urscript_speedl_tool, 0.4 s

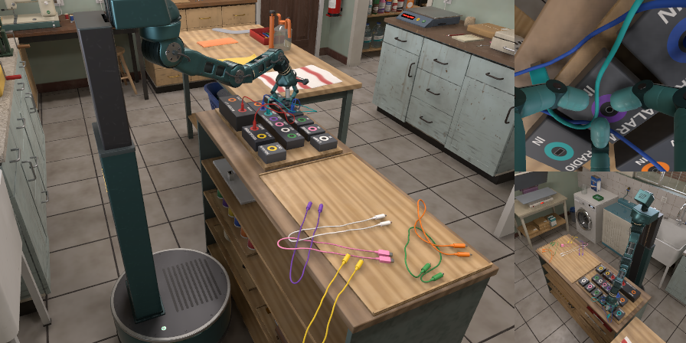R 138 784 1788, 0 100 0, -81 0 -59, 24, tips 0 -21 136, 17 10 136, -17 10 135. Base. Camera 1717, 1 54 84, 100 -1 0

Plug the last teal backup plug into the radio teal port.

speedl(in_tool([-0.001, 0.000, 0.001, 0.00, 0.00, 0.00]), a=5)
rq_move(235)
set_thumb([0.000, 0.012, 0.000])
set_index([-0.012, -0.005, 0.000])
set_middle([0.012, -0.005, 0.001])
set_base([0.000, 0.000, 0.000])
